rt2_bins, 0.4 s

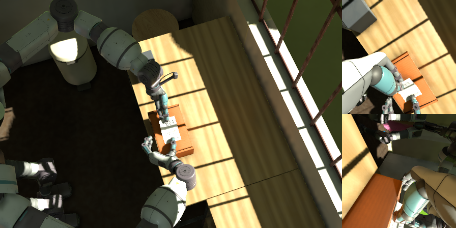R 703 -61 851, 29 86 -42, -95 30 -4, 80, tips 14 8 152, 30 108 155, 6 108 154. L 752 31 891, 1 -82 -57, 2 -57 82, 0, tips 22 -48 153, 30 -63 154, 6 -64 154. Base. Camera 618 -683 2644, 9 38 -92, 96 -29 -3

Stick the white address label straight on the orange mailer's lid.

0 129 128 127 128 128 128 86 133 129 128 128 128 128 128 128 128 128 128 128 128 128 128 255 127 135 130 128 123 130 128 126 128 128 128 128
